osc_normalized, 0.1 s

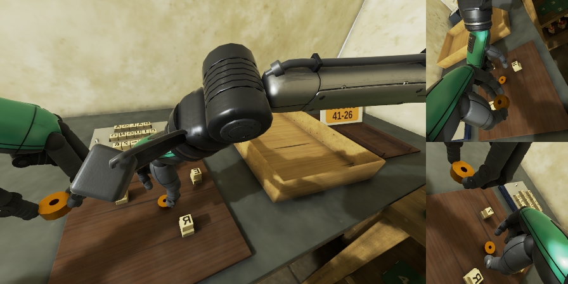R 453 11 88, 0 0 -100, 74 68 0, 25, tips 15 19 125, 15 74 126, 6 44 74, -10 40 66, -22 39 60. L 405 116 155, 0 0 -100, -41 91 0, 21, tips 15 -28 124, 24 -65 125, 6 -64 125, -10 -43 56, -22 -42 51. Base. Head -13 14. Camera 259 -21 329, 79 -22 -58, -21 -97 8

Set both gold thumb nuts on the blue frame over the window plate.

[0.000, 0.000, 0.000, 0.000, 0.000, 0.000, 0.49, 0.000, 0.000, 0.000, 0.000, 0.000, 0.000, 0.000, 0.000, 0.000, 0.000, 0.000, 0.000, 0.000, 0.000, 0.000, 0.000, 0.000, 0.000, 0.000, 0.000, 0.000, 0.86, 0.000, 0.000, 0.000, 0.000, 0.000, 0.000, 0.000, 0.000, 0.000, 0.000, 0.000, 0.000, 0.000, 0.000, 0.000, 0.053, 0.025, -0.013, 0.000, 0.000]
